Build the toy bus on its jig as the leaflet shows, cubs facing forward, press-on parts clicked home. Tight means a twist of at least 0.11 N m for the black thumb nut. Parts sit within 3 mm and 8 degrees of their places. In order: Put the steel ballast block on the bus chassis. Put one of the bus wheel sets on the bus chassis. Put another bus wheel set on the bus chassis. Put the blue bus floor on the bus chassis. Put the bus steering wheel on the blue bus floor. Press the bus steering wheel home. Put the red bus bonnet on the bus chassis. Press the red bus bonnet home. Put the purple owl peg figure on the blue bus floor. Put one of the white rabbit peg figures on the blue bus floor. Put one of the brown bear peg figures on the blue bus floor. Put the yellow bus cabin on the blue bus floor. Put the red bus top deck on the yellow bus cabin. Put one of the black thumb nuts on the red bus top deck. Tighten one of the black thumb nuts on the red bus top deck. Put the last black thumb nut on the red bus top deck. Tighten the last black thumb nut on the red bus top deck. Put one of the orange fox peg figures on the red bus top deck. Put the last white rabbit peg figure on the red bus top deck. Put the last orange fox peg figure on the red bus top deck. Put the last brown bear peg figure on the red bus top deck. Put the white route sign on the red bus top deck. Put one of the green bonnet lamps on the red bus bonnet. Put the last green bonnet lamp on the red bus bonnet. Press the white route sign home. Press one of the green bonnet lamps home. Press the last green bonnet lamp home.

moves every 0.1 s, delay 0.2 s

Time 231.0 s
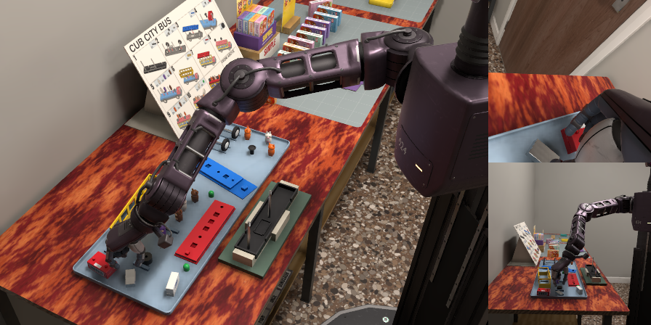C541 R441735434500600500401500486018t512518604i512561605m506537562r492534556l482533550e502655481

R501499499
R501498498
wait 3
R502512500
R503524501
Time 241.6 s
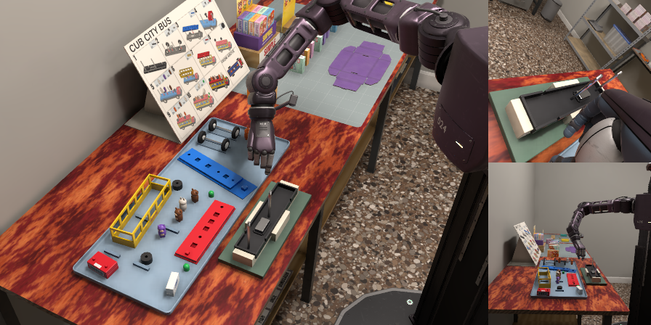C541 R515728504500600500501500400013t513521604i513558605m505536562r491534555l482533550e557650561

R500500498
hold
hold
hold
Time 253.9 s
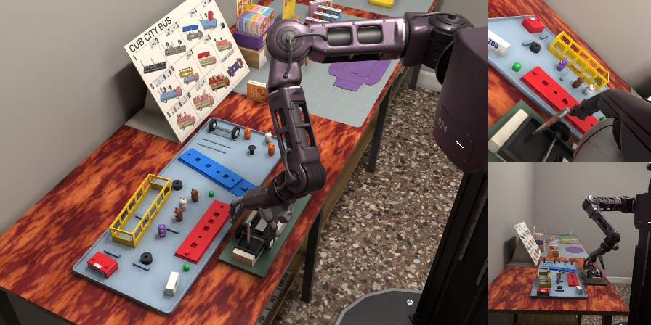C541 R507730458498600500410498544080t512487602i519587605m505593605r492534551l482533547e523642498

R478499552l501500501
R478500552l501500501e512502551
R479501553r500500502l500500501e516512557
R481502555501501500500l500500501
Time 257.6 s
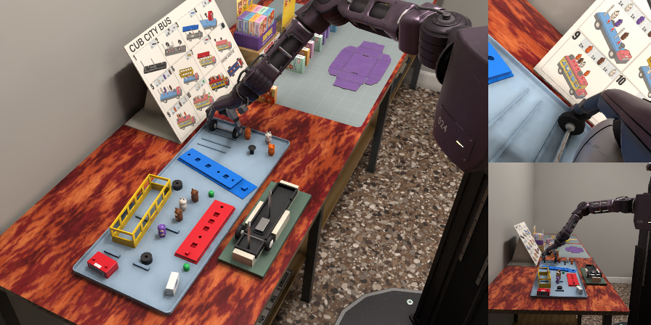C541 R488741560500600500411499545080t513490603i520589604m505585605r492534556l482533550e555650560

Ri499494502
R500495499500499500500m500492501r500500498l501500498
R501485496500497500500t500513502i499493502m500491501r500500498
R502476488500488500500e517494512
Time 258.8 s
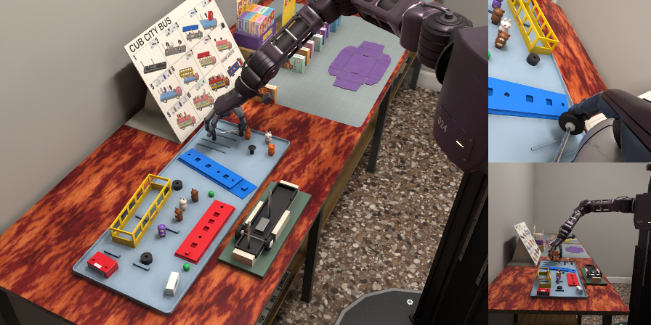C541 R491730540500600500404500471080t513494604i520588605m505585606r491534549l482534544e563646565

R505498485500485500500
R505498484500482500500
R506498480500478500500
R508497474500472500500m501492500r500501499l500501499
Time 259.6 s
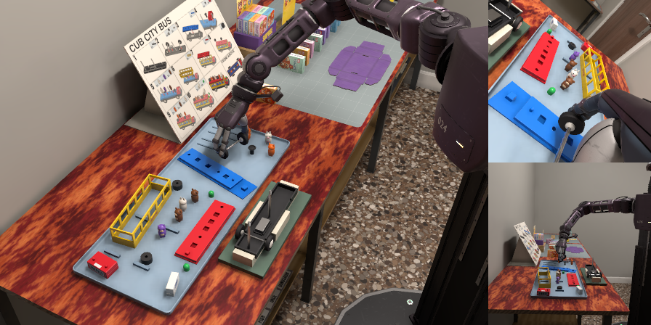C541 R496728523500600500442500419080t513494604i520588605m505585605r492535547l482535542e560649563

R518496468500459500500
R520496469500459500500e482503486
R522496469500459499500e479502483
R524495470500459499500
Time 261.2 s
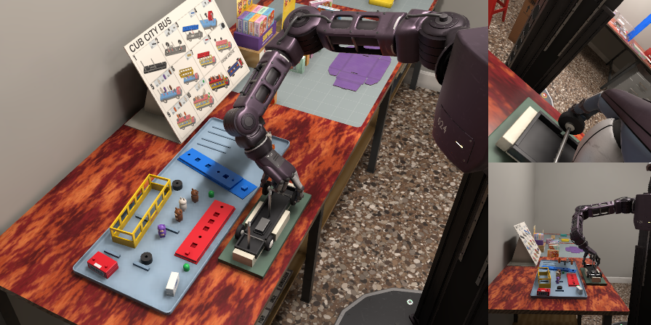C541 R523733488501600500589499454080t513494604i520588605m505585605r492536547l482535542e537657539

R501501499500500500500
R501504499499500499500
R501506499
R501507499
R501507500
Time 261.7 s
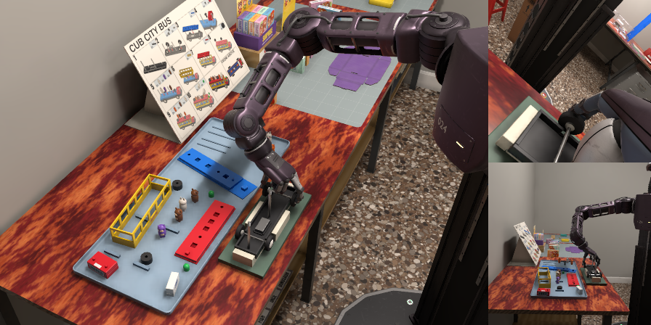C541 R523735488502600499589498454080t513494604i520588605m505585605r492536547l482535542e537658539

R500507500
R500505499
R501502499
hold
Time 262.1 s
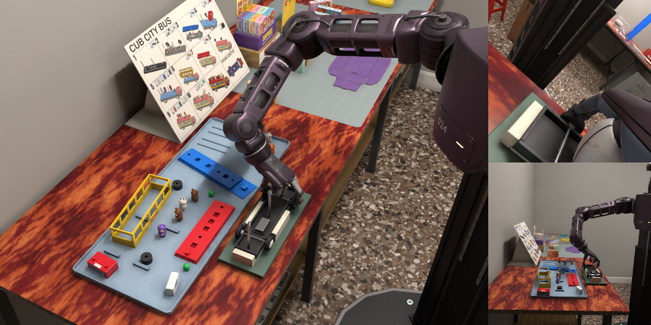C541 R523737488502600499589498454080t513494604i520588605m505585605r492536547l482535542e537659538

hold
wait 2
Rt498496499i501503499m500505499r500501500
Rt498492497i501502499m500506499
Rt498490496i502502499m501506499
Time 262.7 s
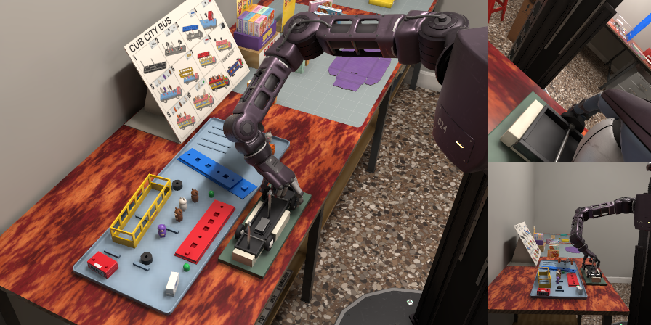C541 R523737488502600499589498454080t512492604i521589604m505585605r492536547l482535542e537659538

Rt499490496i501502499m501506499
Rt500496499i499505498m499506499
Ri498506498
Ri498505497m498503499
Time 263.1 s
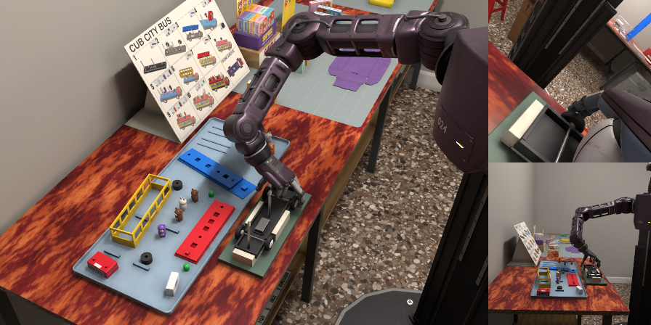C541 R523738488502600499589498454080t510482600i522591603m506593604r492536547l482535542e537659538

Ri498503498m499503499
Rm499502500
Ri499502499
Rm499501500
Rm500502500
Rm500502500
R501497499i500502499e498495499
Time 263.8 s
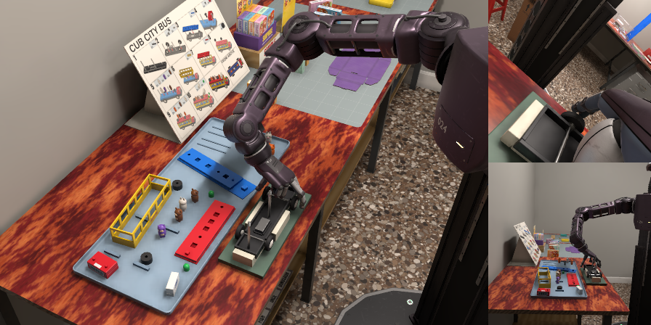C541 R523738488502600499589498454080t511483600i519595602m503599603r492536547l482535542e537659538

R501492499m500501500
R501485499i500502499
R501481500i500502499
R501483500i500502499
Ri500502499
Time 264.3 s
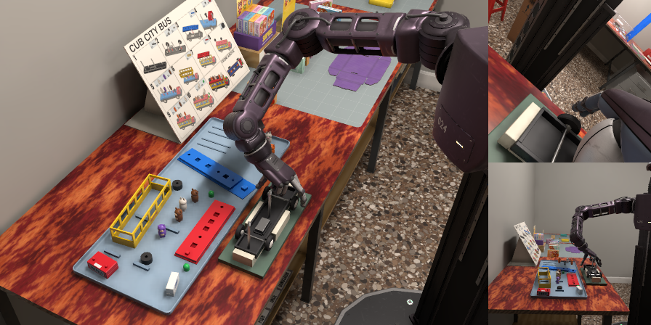C541 R523734488502600499589498454080t511483600i519596601m503601603r492536547l482535542e537656539

R501497499i500502499
Ri500502499
Ri500502499
R499499500500501500500t502512504i501487505m502483502r500497508l501497508
R492495505500510500500i501484506m502488502
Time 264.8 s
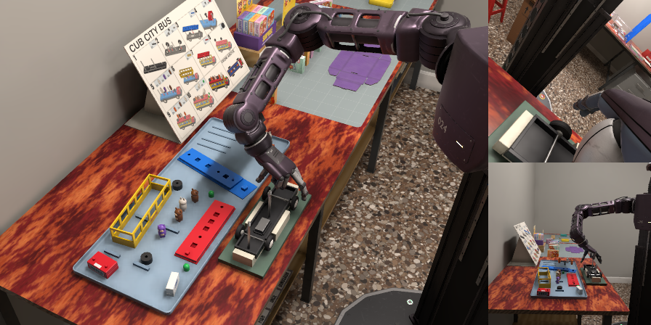C541 R523731488502600499589498454080t511483600i519599600m503601603r492536547l482535542e537655540

R484491512501521500500t502512504i501489505m501489502r500499506l500499505
R476493520501531501500t501506501i500491501m500490500r500500502l500500502
R471498523500538501500m500495500
R468503525500541501500m500496500e513498517
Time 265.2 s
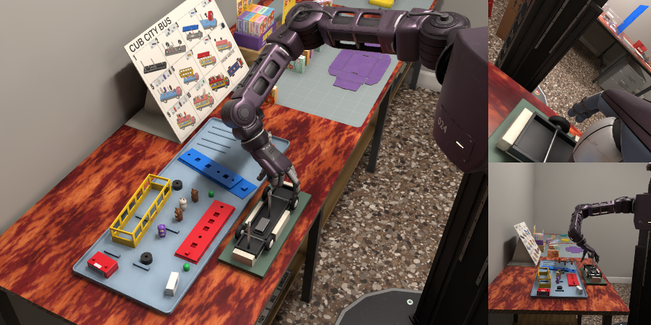C541 R519729491502600499579498439078t513495605i520585605m505587606r492534555l482533549e540654544

R468505525501541500500i500498500m500497500
R467505525501541500500
R468505525500542501500t499502499
R468506525500541501500t499501500i500499500
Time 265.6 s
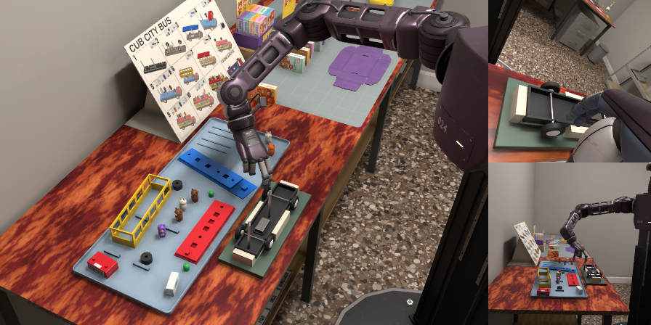C541 R508730500501600499542499409070t513498605i519579605m505581606r492534555l482533550e544653549

R468506525501541501500t500507501i500496500m500496500r500500499l500500499
R468506525501541500500t500503500i500499500m500499500r500500501l500501500e504498504
R468505524501541501500t500507501i500497501m500497500r500500499l500500499
R471504521501536501500t500498500i500502500m500502500r500500501l500500501
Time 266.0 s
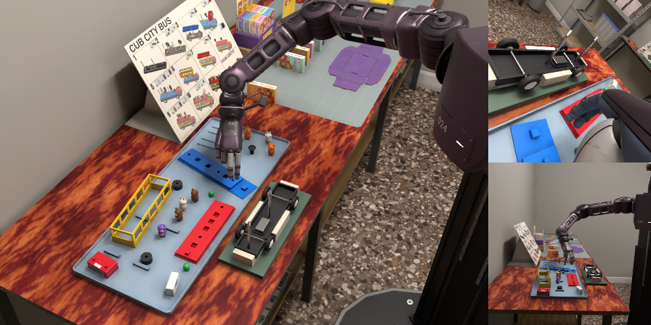C541 R495732510501600499487499401065t513500605i519577605m505578605r492534555l482533550e548655553

R477504517501530501500
R487502509500518500500t500497499
R495500503
hold
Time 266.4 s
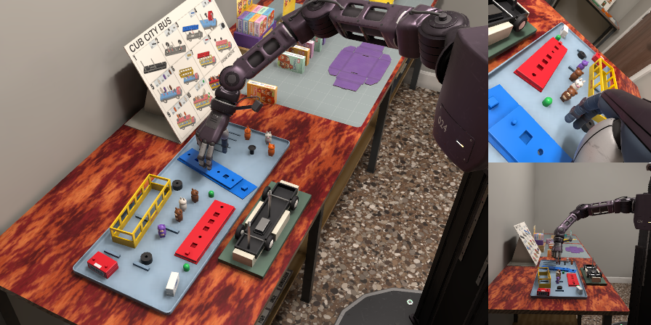C541 R483734519500600500441500420063t513502605i519577606m505578605r492533555l482533550e548654553

hold
hold
R502513499501500501500
R502525500501501501500
R502528500
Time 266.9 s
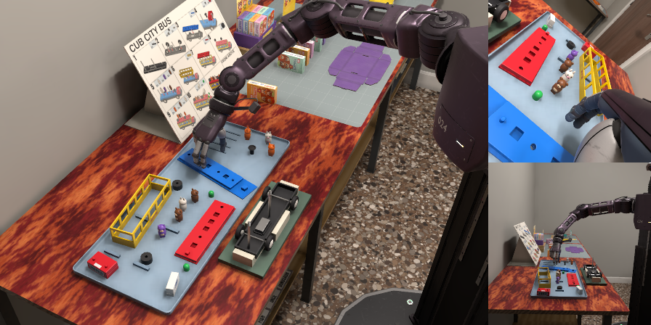C541 R481734520500600500435500424065t513501604i519578605m505579605r492534556l482533551e548655553

R501521500
R501511499
hold
hold
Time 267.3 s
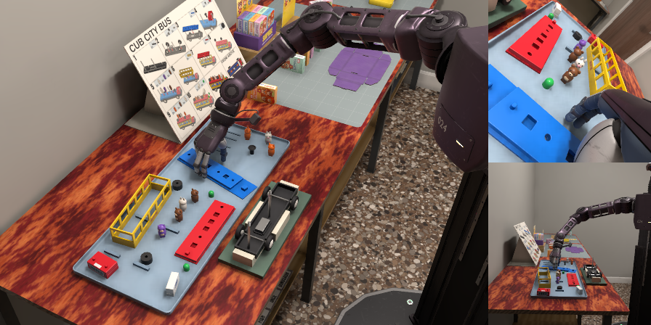C541 R482744520500600500435500424065t513501604i519578605m505579605r492534556l482533551e547661550

Rt500506500i500496500m500495500
hold
Rt500506500i500496500m500495500
Rt500505500i500496500m500495500
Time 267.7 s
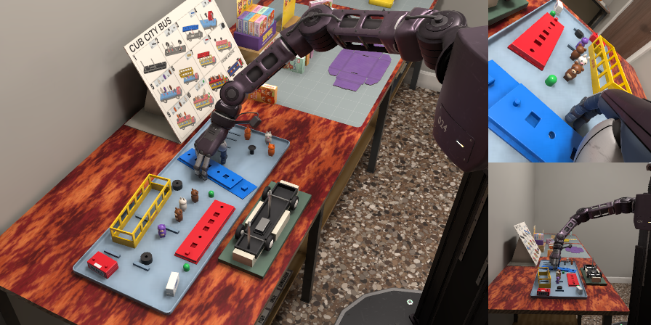C541 R482745520500600500435500424058t513505604i519575605m505575605r492534556l482533551e547661550

Rt500505500i500495500m500495500
Rt500505500m500495500
Rt499500500i500495500m501500500
Rt500506500i500498500m500497499l500500499
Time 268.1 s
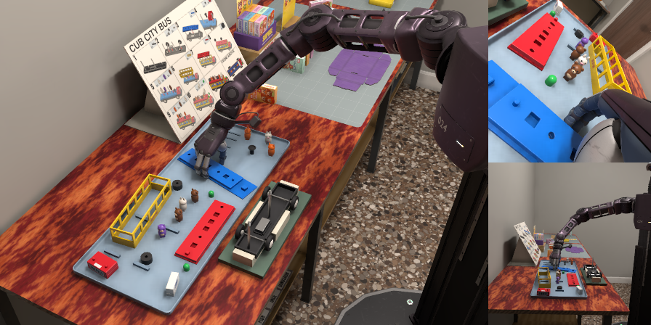C541 R482745520499600500435500424049t513508604i519570605m505570606r492534556l482533551e547661550

Rt501518498i500493499m500492498r500500498l501500498
Rt502529494i499488499m499487497
R501498499t503530493i499486498m500486497r500500497l501500498
R501490499500499500500t503531492i499484498m500483496l501500498
R502478496500497500500r500500498e502482507
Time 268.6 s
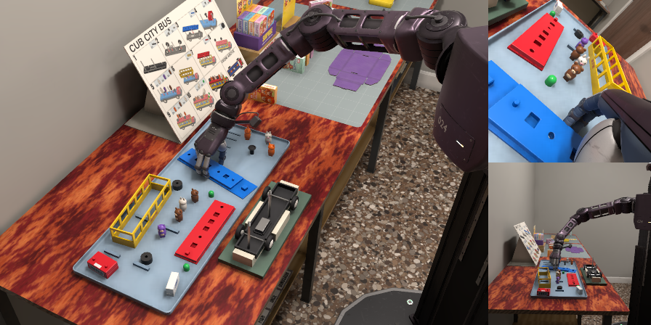C541 R482745520499600500435500424046t512511604i519569605m505570605r492533554l483533549e547661550

R508465488500489501500r500500498l500500498e502476510
R514458478500479500500r500500498l500500498
R520460469500469500500
R523467464500464500500r500500498l500500498
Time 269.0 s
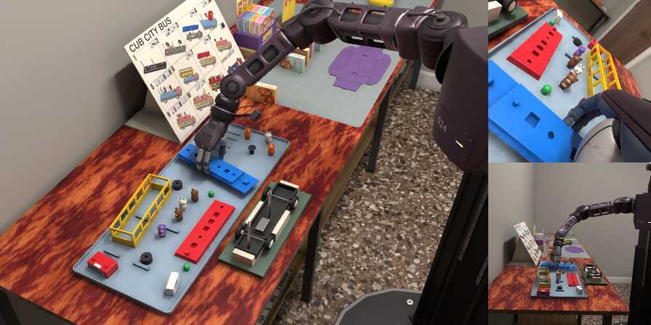C541 R483735517499600500442499418045t513511605i520569605m506570605r492533552l483533546e548653553

R525474461500461500500
R525478461501460499500e487494488
R526479460500460499500r500501498l500501499e483493484
R526479460500460499500
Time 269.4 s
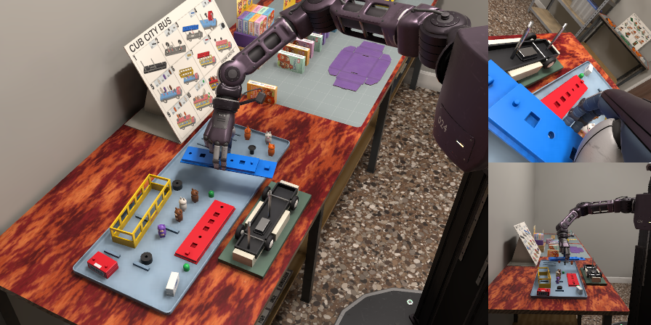C541 R492723504499600500486500401045t513511605i520569605m506570605r492533549l482533544e546650552

R525479460500460500500
R525480460500460500500
R525481460500461500500r499501499l500501499
R526481460500461499500e479493469
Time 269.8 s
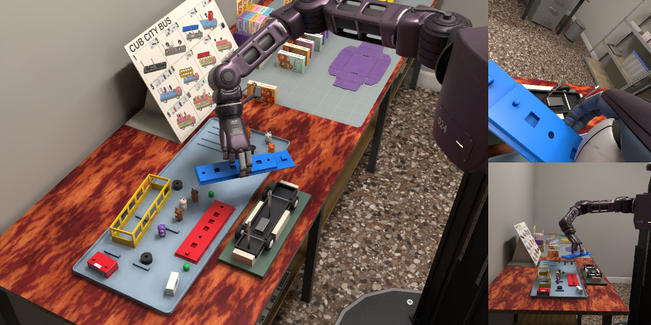C541 R501716491499600500534501406045t513511605i520569605m506570605r492534548l482534544e541648546

R525485461501461500500e477489462
R524492464501463500500e478484459
R516507476500476500500r500501500e485492469
R508519490500490499500e493502483
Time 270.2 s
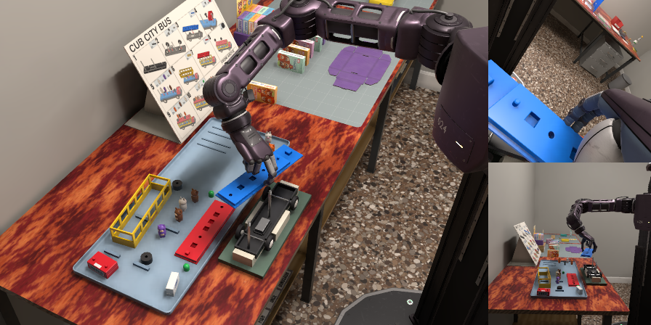C541 R511709474499600500581501442045t513511605i520569605m506570605r491535547l482535543e530643530

R502517499
R501507500500500500500
hold
hold
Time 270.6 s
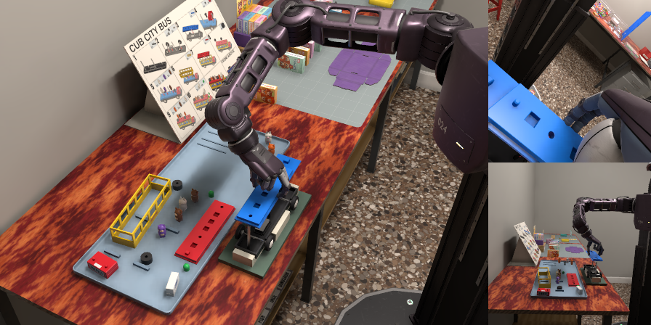C541 R514714470500600500589500455045t513511605i520569605m506570605r491536547l482535543e528644525

R501499499
R500501499499500499500
R500503499498501498500
R500505499497501498500
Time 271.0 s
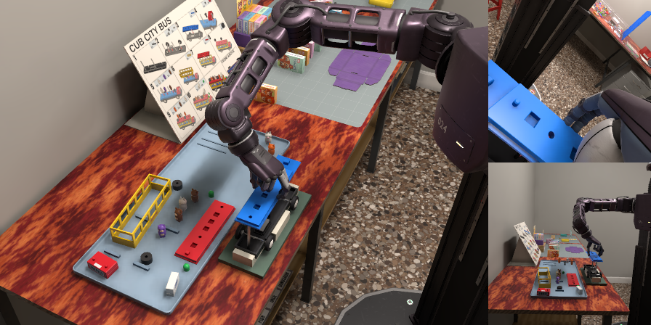C541 R514714469499600500589501455045t513511605i520569605m506570605r491536547l482535543e528644525

R501506499
R501506499
R501506499
R501506499
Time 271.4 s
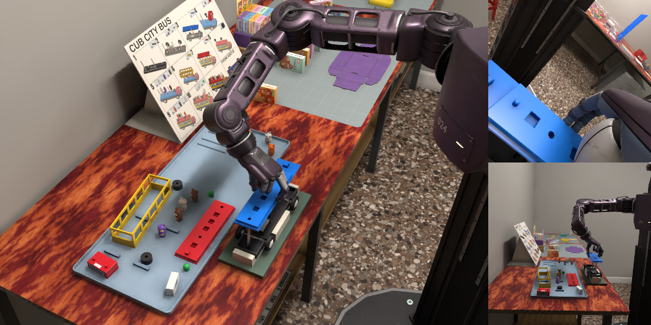C541 R514716469502600497589497454045t513511605i520569605m506570605r491536547l482535543e528646525

R501506500
R501505500
hold
Rt504530492m499482496
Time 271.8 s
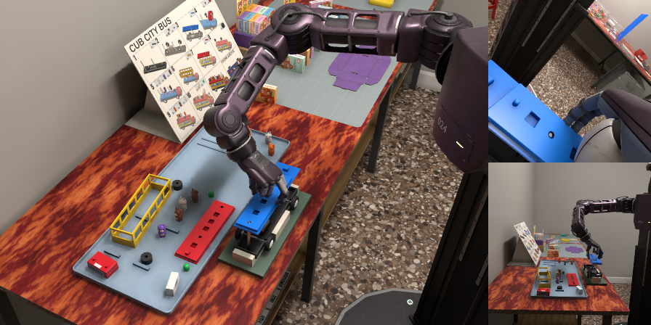C541 R514719469502600497589497454045t513511605i520569605m506570605r491536547l482535543e528648524

hold
hold
R501508499
R501517499
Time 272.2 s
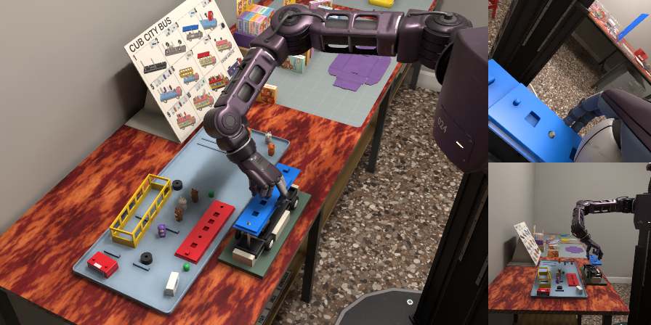C541 R514720469501600497589497454045t513511605i520569605m505570606r491536547l482535543e528648524

R501523499
R501522499e500510494
R501521500
R501519500
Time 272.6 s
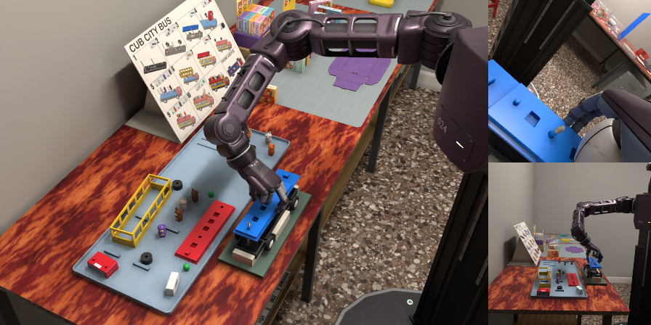C541 R514725469501600497589497454045t514511605i520569605m505570606r491536547l482535543e528652523

R501516499
R501510499
hold
R501500500500500501500
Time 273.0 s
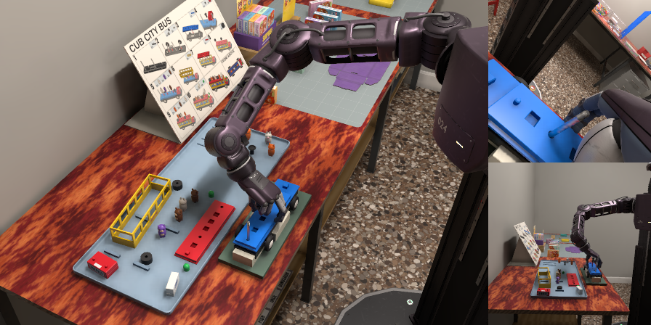C541 R514734469502600497589497454045t514511605i520569605m505570606r491536547l482535543e528657520

R501500500
hold
hold
Rt501516497i499492499m500491498
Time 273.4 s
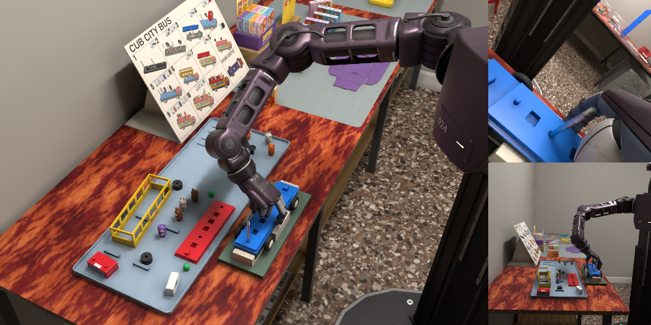C541 R514734469501600497589498454045t514511605i520569605m505570606r491536547l482535543e528657520

Rt500499500i500499500m500499500
Rt500498500i500502500m500502500
Rt500496500i500504500m500505500
Rt500490500i500509500m500510500r500500501l500500501
Rm500506500r500497503l500499504
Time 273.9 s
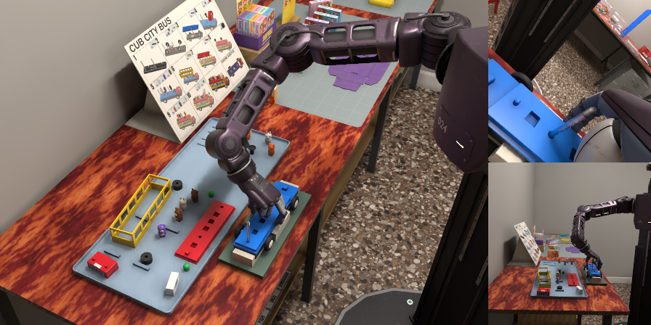C541 R514734469501600497589498454049t514509605i520571605m505571606r491536547l482535543e528657520

Rt499496500i500502500m500501500r500499505
Rt499501500r500499503l500499502
Rr500500502l501499503
Rr500500502
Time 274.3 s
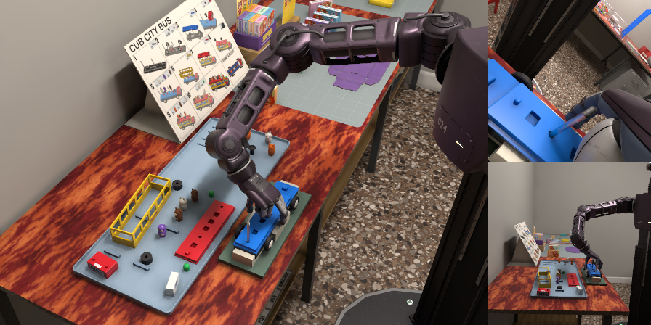C541 R514735469501600497589498454064t513501605i520577605m505577606r492534551l482534546e528657520

R501494499l501499502
R501485499r500500502l500500502
R501471500500501500500r500500502
R501456502501502500500e501472515
R500450510501509500500r500500501e506468526
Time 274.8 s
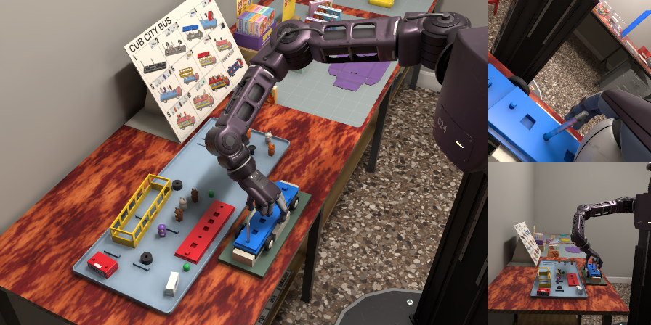C541 R514731469501600497589498454061t513502605i520576606m505576606r492534554l482533549e528656521

R499454523500520500500e516471542
R498470536500531500500e526481553
R497488543500537499500e532492553
R497503546501540499500e536498550
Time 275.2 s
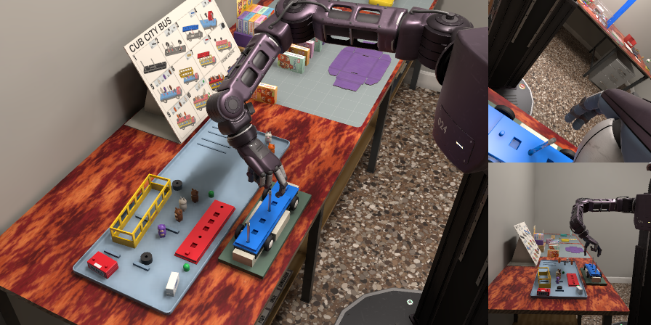C541 R513712477499600497575499434061t513502605i520576606m505576606r492534555l482533550e534643537

R497510546501541500500e539501546
R497513546501541500500e541502542
R497513546500540500500e539503535
R496514546500540500500
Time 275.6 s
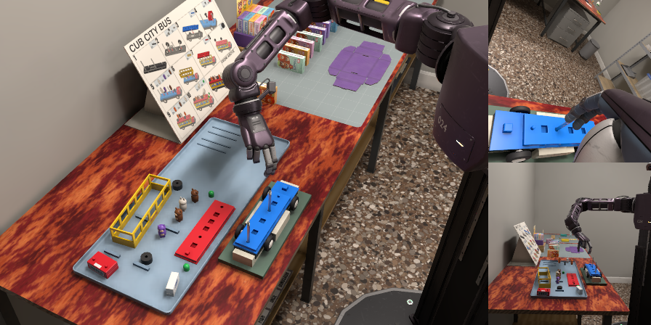C541 R511715496499600499529499404061t513502605i520576606m505576606r492534555l482533550e548643555

R496514546500541500500
R496514546501541499500
R497514546501540499500
R496514546501540500500
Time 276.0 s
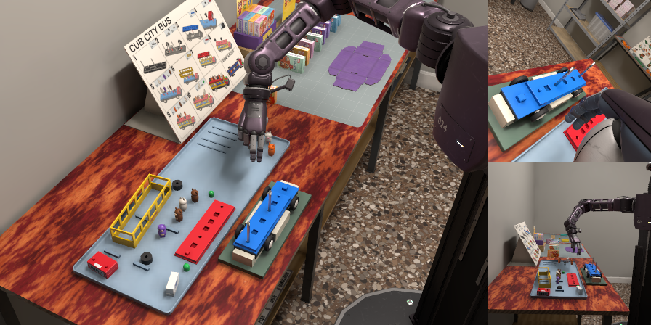C541 R509721514499600499474499403061t513502605i520576606m505576606r492534555l482533550e563644566

R496515546500541500500
R496518542500537500500
R497522535500531500500
R498519522501521500500
